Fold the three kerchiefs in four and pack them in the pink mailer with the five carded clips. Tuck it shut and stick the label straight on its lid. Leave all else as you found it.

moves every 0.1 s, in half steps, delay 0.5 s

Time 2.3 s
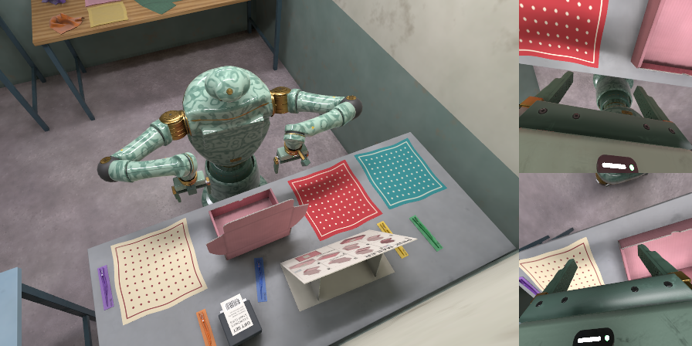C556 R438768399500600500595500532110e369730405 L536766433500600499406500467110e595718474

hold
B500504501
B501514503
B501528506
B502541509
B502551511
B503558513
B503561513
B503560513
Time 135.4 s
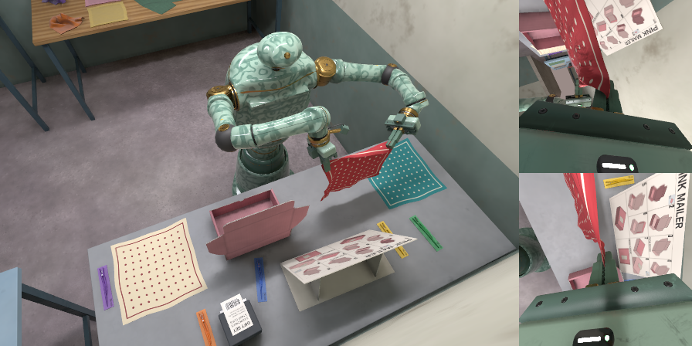C556 R562722401532592478536466413002e477696415 L624721426445527421562450440002e652728538

hold
hold
hold
hold
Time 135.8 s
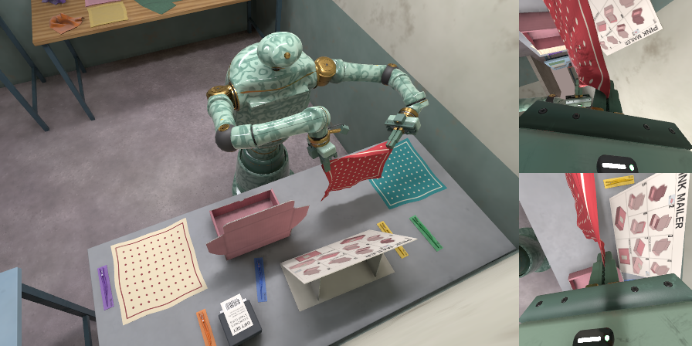C556 R562722401532592478536466413002e477696415 L624721426445527421562450440002e652728538

hold
hold
hold
hold
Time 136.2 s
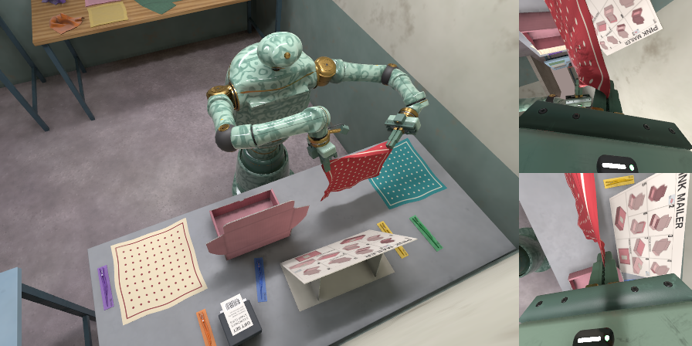C556 R562722401532592478536466413002e477696415 L624721426445527421562450440002e652728538

R500500496 L504498498
R506502477496500500500 L509500478506498503500
R511504456494500501500 L514502457511496508500
R515506445493502499500 L517504446514494511500
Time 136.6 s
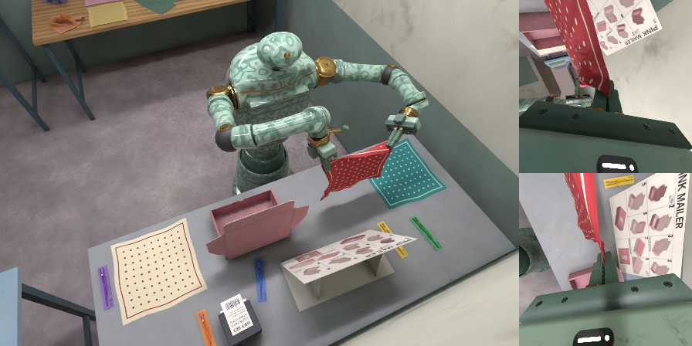C556 R562722401532592478536466413002e477696415 L624721426445527421562450440002e652728538

R516508444493502499500 L518506448514494511500e498490447
R515508450493502499500 L516508453514492511500e496490453
R515508454493500499500 L516508458514492509500
R514512457492500497500 L517510460512496505500
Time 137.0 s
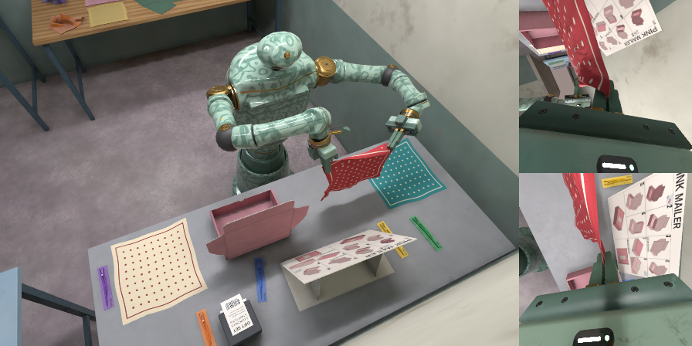C556 R563723398531592476537465414002e478696415 L625721423445528421563452439002e652729536

R515516459492500497500 L517512460508498503500
R516518460494500497500 L516516460506498499500
R517518462494500497500e517526498 L516518465
R513522469494500497500e512524496 L515520472503498496500
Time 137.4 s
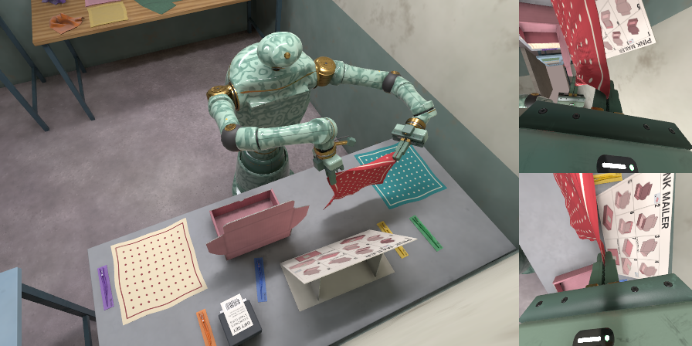C556 R566724386531591471536461415002e483697416 L628723412447532422570465438002e651728523

R510524477494500497500e504520495 L511522478504500498500
R504524491e495520494 L507522492505500497500
R499526503 L500526504
R493530513 L495528516503500496500
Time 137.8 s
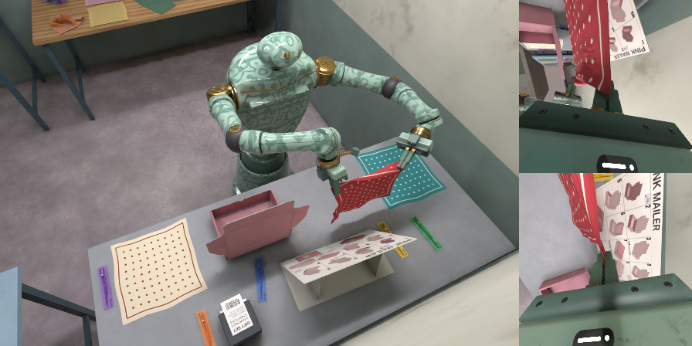C556 R569728378532589468535457417002e487701416 L631726404447535423571468437002e649728514

R490532519 L493530522503500496500
R488532524 L490532525505500497500
R487534527 L491534530505500497500
R488536529503500501500 L489536531505500497500
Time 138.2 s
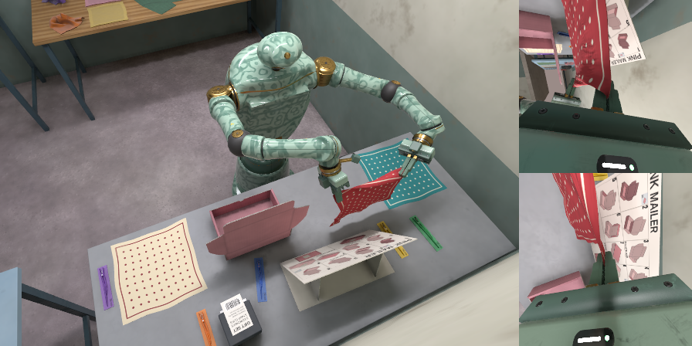C556 R570733375533588465535454418002e487704415 L633731401448538424570469436002e648730511

R487536527 L489536531504500495500
R486538530503500501500 L489536531506500495500
R484538531 L488536533507500496500
R483536533503502501500 L489538535507500496500
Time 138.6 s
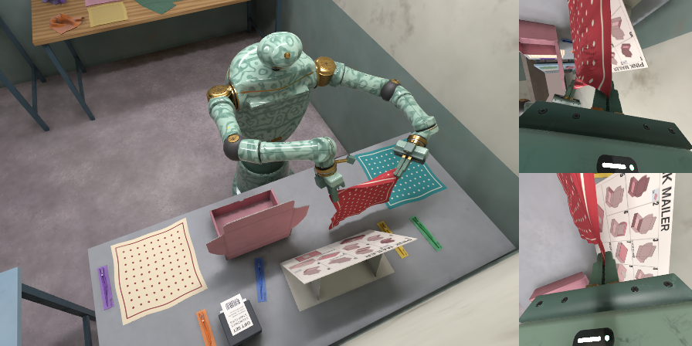C556 R568739380533588465535454418002e482708413 L631738406449541425570469436002e649732517

R484538535 L488540538506502495500
R484538535503500501500 L488538538506502495500
R483540536 L486540539507500496500
R481540537503500501500 L486540539507500496500
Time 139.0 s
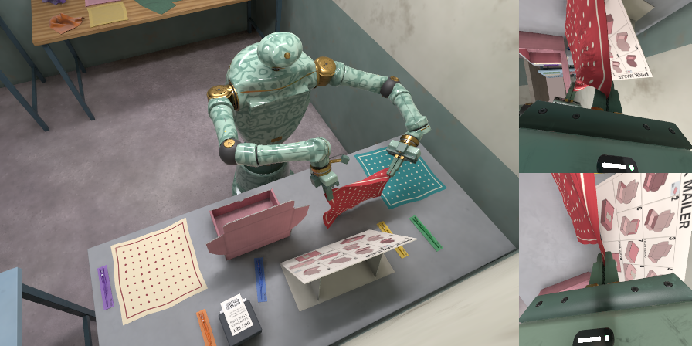C556 R566747386533588466535455418002e478712412 L628745411450545426569469435002e651733523

R481540537 L486540539506500495500
R483540536503500501500 L487540540506500495500
R483540536 L487540540506500495500
R481540537504500500500 L487540540506502495500
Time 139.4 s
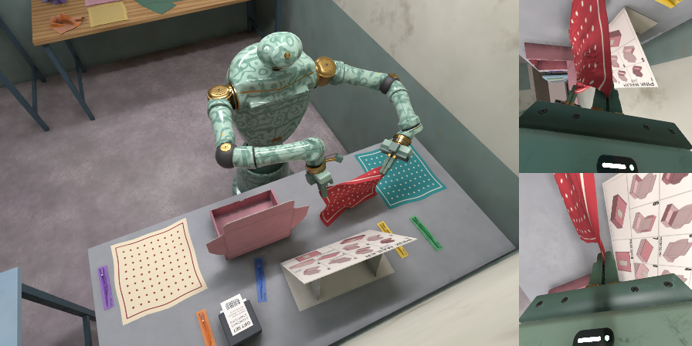C556 R563755393532589467535457417002e475716411 L625754419451549428568470433002e651733530

R481540537 L486538539506502495500
R481538537 L486540539507500496500
R481538537e491530500 L489538539506500495500
R482540539503502501500 L489540539508500494500
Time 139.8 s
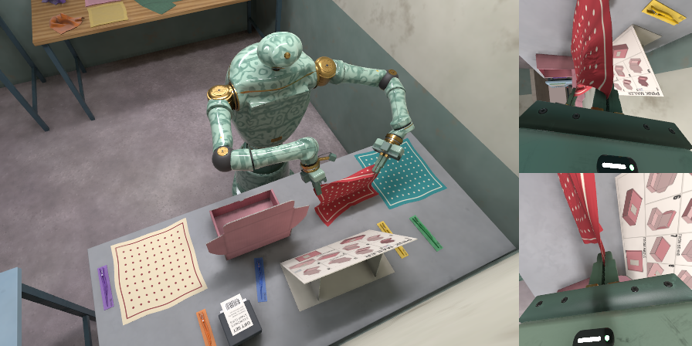C556 R560763400531590468536458417002e472720410 L622762426453554430567470432002e651733537

R482540539 L489540539508502494500
R481540537503500501500 L487542540508502494500
R482542539503500501500 L488542542508500494500
R480542540503500501500 L488542542508500494500
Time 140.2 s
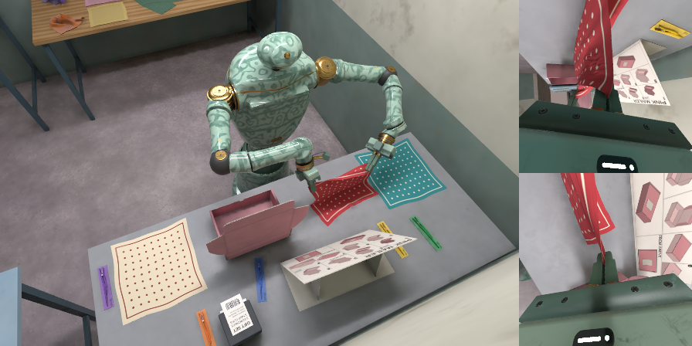C556 R557771408531590470536459416002e470725410 L619770434454557432566471431002e651733543

R480542540503500501500 L488544542508500494500
R479540538505500502500 L488542542507502492500
R481540537 L488540542507502492500
R481540537e496514502 L489540539508500494500
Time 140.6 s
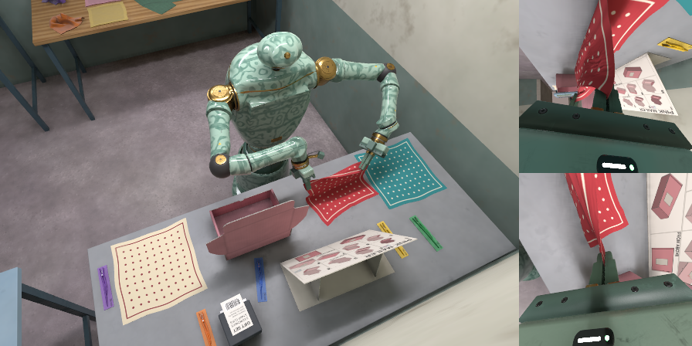C556 R554778415531591471536461415002e469729410 L616778440455562435564472429002e651732546

R481538537503500501500e500504500 L491538539508500494500
R481534537e500506500 L489536539508502494500
R482530534503502501500 L491532539507502492500
R483528533503502501500 L492530536507500492500
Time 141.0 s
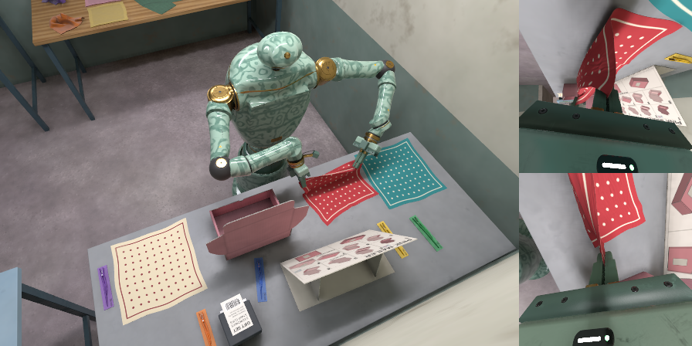C556 R551787422530592473536463415002e468734410 L613786448458566438563472427002e650732550

R483526532504500503500e501506502 L492526533508500494500
R483522529503500501500e504494500 L495522530508500494500
R484520526e504496500 L495522530508502494500
R484518526e504500500 L495520530505502493500
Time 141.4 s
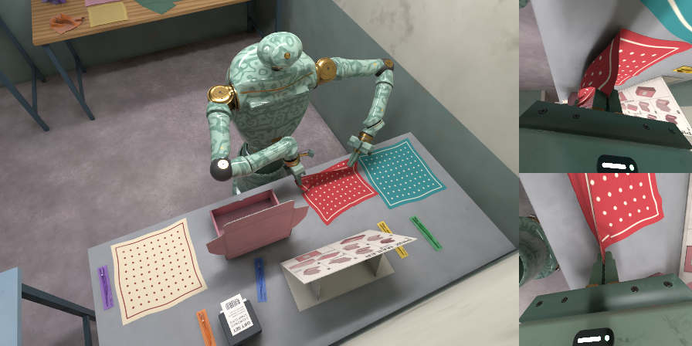C556 R547795431530592474536464414002e469737411 L609795457460571442561473426002e649731554

R486516525e504500500 L496516527505500493500
R487514523e506496499 L498514526505500493500
R486512521e506494499 L499512523506500495500
R489506514e504496498 L501508515
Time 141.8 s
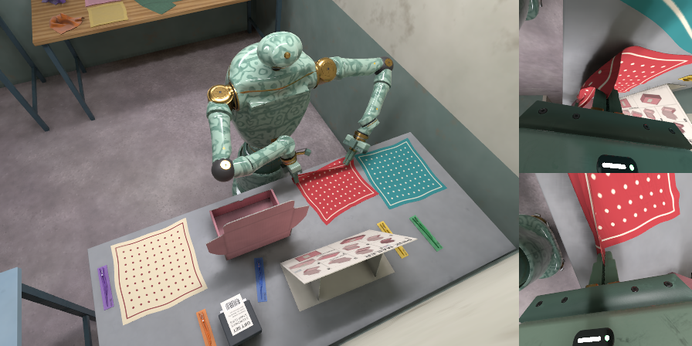C556 R545800436529592475537465414002e470738411 L607799462462574445560475424002e649731555

Re499498498
hold
L506500503
R496500500500500500532 L506500503501500497532
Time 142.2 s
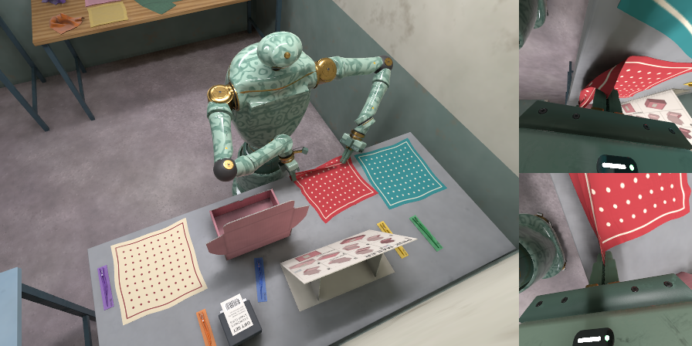C556 R543803441529592475537465414002e472737411 L605803467464577447559475423002e649730557

hold
R498498501502500499500
hold
R499498503500500500504 L500496500501500497504
R498492501 L502488504
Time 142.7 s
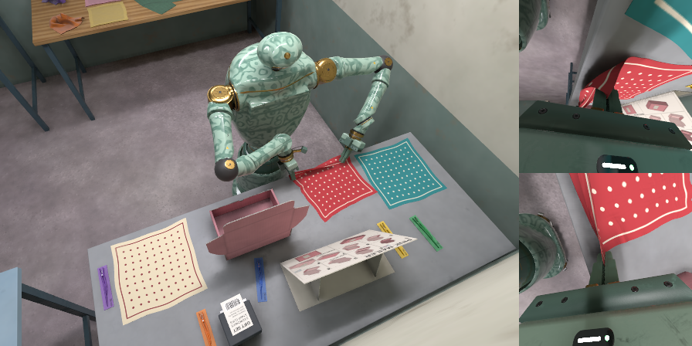C556 R543803442529592475537465414002e473737411 L605803468464577448559476423002e649730557

R496482500500500500503 L504478507500502500503
R493470499 L506462512
R492460497500500500503 L507448514500500500503
R492456497 L508444516
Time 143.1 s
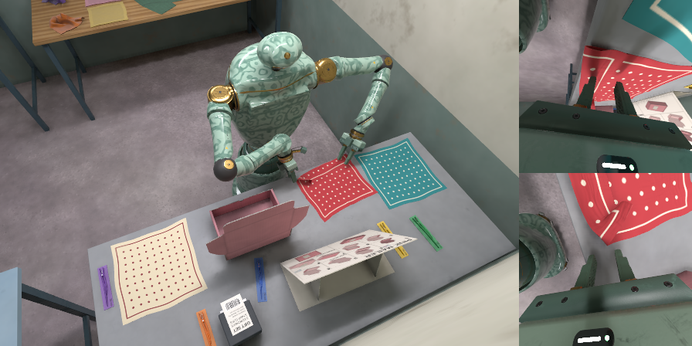C556 R542803442529593476536466413038e472737411 L606803468465578448559475423038e649730557

R492458497 L506448512500502500500
R495468498501500502500 L506460508499508498500
R497476499502500504503 L502472504497516495503
R500484500 L500480500497524490500
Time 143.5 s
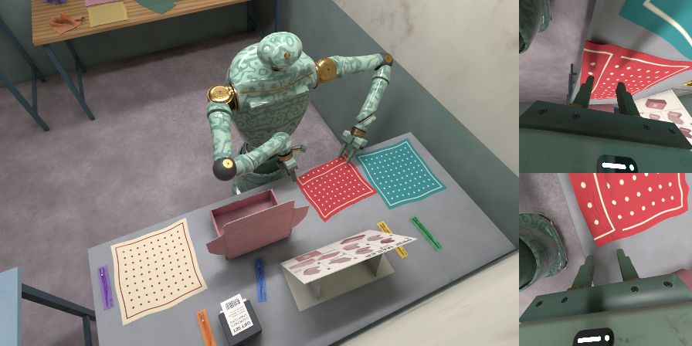C556 R541800442529593476536466413041e471735411 L607799469465578448558475423041e648727560

R500486500504500503500 L500484500495530487500
R501486497504500503500 L501486497494534485500
R501486497505500504500 L500486496496536484500
R502488499 L502488495496534484500
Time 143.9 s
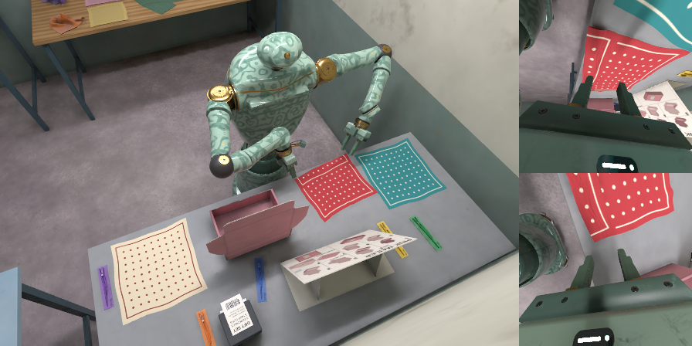C556 R540791441529593476537466413047e469728410 L608787472464578449555474421047e646720566

R502488499504500503503 L503488494495534487503
R501488497503500505500 L503488492495534487500
R503488496503500505504 L504488491496534484500
R504490495504500503500 L504490491496534484500
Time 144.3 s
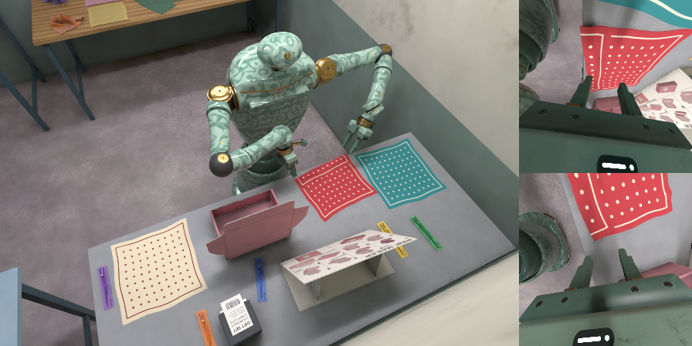C556 R540788441527594478537469413047e469726410 L608784472462581455534467412047e647722564

R504490495504500503500 L506490490494532485500
R503490496504500503500 L505490488495532487500
R504490495502500504500 L505492488497534486503
R504492495505500504503 L504492487496534484500e509508469
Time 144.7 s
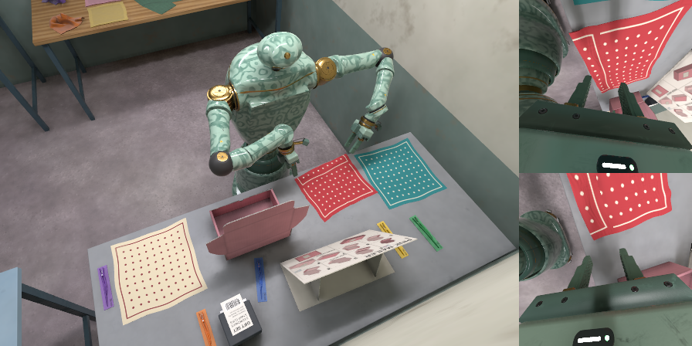C556 R540786440524595480538472412050e469725410 L609782470460583461511463408050e648724561

R504492495505500504500 L506492486494534485500
R503492494 L507492487494534485500
R503494494502500504500 L505494488497534486500
R505494493505500504500 L506494486496532484500
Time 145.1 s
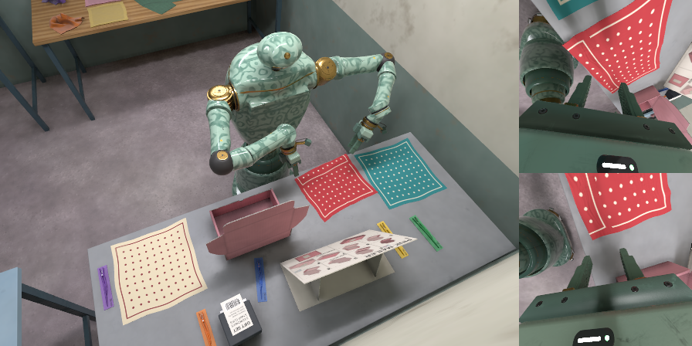C556 R541783439522596483539475411051e470723410 L610779468461587469481460410050e650727554

R505492493 L508494485494532485503
R503492494504502503503 L507494487494534485500
R503494494502500504500 L505494488497534486500
R503494494503500505500 L507496487497534486500
